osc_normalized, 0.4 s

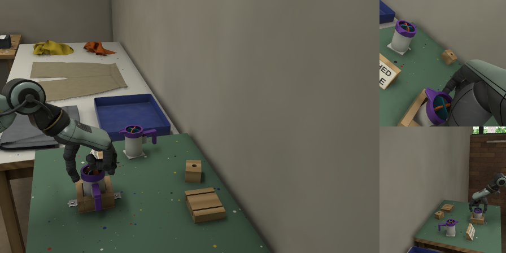R 523 26 88, 1 -1 -100, 96 -26 2, 45, tips 19 12 149, 19 99 150, 8 52 89, -13 48 80. Base. Camera 251 -673 597, 57 69 -45, 79 -61 5

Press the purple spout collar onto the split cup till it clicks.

[0.000, 0.001, -0.010, 0.005, -0.001, -0.009, 0.27, -0.005, 0.020, 0.000, 0.001, -0.021, 0.000, 0.000, 0.000, 0.000, 0.000, 0.000, 0.000, 0.000, 0.000, 0.000]
